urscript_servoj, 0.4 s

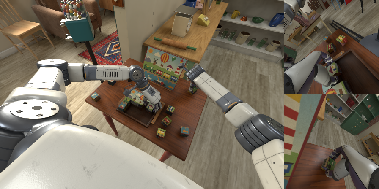R joints 65 -2 -81 50 27 -74 83, 691 15 36, 0 0 -100, 92 -39 0, 35, tips 15 21 124, 24 71 125, 6 72 125, -10 40 66, -21 39 60. L joints 49 58 -72 107 93 -55 -53, 428 179 40, 0 2 -100, 0 100 2, 42, tips 15 -18 125, 24 -75 126, 6 -75 125, -10 -42 56, -22 -41 51. Torso joints 687. Camera 112 39 629, 50 31 -81, 53 -85 0
servoj([1.1345, -0.0343, -1.4090, 0.8658, 0.4742, -1.2857, 1.4433]) # right
rq_move(161) # right
set_thumb([0.015, 0.021, 0.124]) # right
set_index([0.024, 0.071, 0.125]) # right
set_middle([0.006, 0.072, 0.125]) # right
set_ring([-0.010, 0.040, 0.066]) # right
set_little([-0.021, 0.039, 0.060]) # right
servoj([0.8528, 1.0088, -1.2579, 1.8747, 1.6273, -0.9577, -0.9279]) # left
rq_move(143) # left
set_thumb([0.015, -0.018, 0.125]) # left
set_index([0.024, -0.075, 0.126]) # left
set_middle([0.006, -0.075, 0.125]) # left
set_ring([-0.010, -0.042, 0.056]) # left
set_little([-0.022, -0.041, 0.051]) # left
set_torso([0.687])

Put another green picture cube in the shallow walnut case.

servoj([1.1565, -0.0161, -1.3928, 0.9168, 0.4854, -1.3315, 1.4351]) # right
rq_move(206) # right
set_thumb([0.016, 0.036, 0.121]) # right
set_index([0.023, 0.063, 0.123]) # right
set_middle([0.006, 0.066, 0.123]) # right
set_ring([-0.010, 0.040, 0.061]) # right
set_little([-0.020, 0.039, 0.055]) # right
servoj([1.0003, 0.8855, -1.3624, 1.9418, 1.3094, -1.2291, -0.5693]) # left
rq_move(126) # left
set_thumb([0.015, -0.016, 0.125]) # left
set_index([0.024, -0.079, 0.126]) # left
set_middle([0.006, -0.078, 0.125]) # left
set_ring([-0.010, -0.040, 0.064]) # left
set_little([-0.021, -0.039, 0.057]) # left
